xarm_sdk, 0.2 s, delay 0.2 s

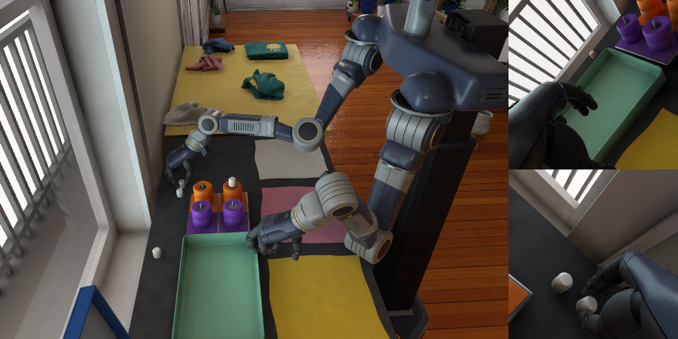R 667 -97 20, 0 0 -100, 99 15 0, 14, tips 14 29 124, 24 59 126, 6 57 125, -10 40 61, -21 40 55. L 398 339 153, 0 0 -100, -94 35 0, 75, tips 14 -2 124, 24 -91 126, 6 -92 125, -10 -40 66, -21 -39 60. Base. Camera 484 958 848, -5 -80 -60, -100 6 0
right.set_servo_cartesian([666.7, -96.6, 19.7, 179.8, 0.0, 98.5])
right.set_gripper_position(123)
right.move_thumb(14.5, 29.1, 124.5)
right.move_index(23.8, 58.6, 126.2)
right.move_middle(5.5, 57.5, 125.3)
right.move_ring(-9.8, 40.0, 61.1)
right.move_little(-20.7, 39.9, 55.0)
left.set_servo_cartesian([397.6, 339.4, 153.1, -179.7, -0.1, -110.2])
left.set_gripper_position(660)
left.move_thumb(14.4, -1.9, 124.2)
left.move_index(23.8, -91.3, 125.5)
left.move_middle(6.3, -91.5, 125.4)
left.move_ring(-9.8, -40.1, 66.2)
left.move_little(-21.4, -38.8, 59.6)
base.move(0.0, 0.0, 0.0)

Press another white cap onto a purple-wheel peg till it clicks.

right.set_servo_cartesian([666.7, -96.1, 38.7, 179.9, 0.0, 98.5])
right.set_gripper_position(0)
right.move_thumb(17.4, 47.1, 118.5)
right.move_index(21.9, 47.6, 122.0)
right.move_middle(5.5, 50.4, 121.3)
right.move_ring(-9.8, 41.0, 57.5)
right.move_little(-20.8, 40.2, 52.4)
left.set_servo_cartesian([397.8, 339.5, 153.0, -179.7, -0.1, -110.3])
left.set_gripper_position(656)
left.move_thumb(14.5, -1.5, 124.2)
left.move_index(23.8, -91.5, 125.5)
left.move_middle(6.2, -91.7, 125.4)
left.move_ring(-9.9, -40.1, 65.9)
left.move_little(-21.0, -39.3, 59.2)
base.move(-0.1, 0.0, 0.0)
